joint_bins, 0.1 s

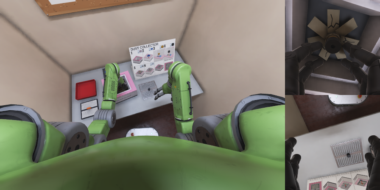R joints -5 -58 91 85 105 164 20, 347 -175 1032, 0 0 -100, 0 100 0, 126, tips 18 -74 147, 18 74 147, -18 74 147, -18 -74 147. L joints -3 -5 43 64 135 127 -97, 503 172 877, 0 0 -100, 56 -83 0, 37, tips 18 26 147, 18 -26 146, -18 -26 147, -18 26 147. Torso joints 796. Base. Camera 92 -3 1619, 41 -2 -91, -5 -100 0

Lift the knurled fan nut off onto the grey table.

128 128 128 128 128 128 128 255 128 128 128 128 128 128 128 128 128 128 128 128 130 125 134 123 129 126 84 74 128 128 128 128 128 128 128 128 128 128 128 128 128 128 128 128
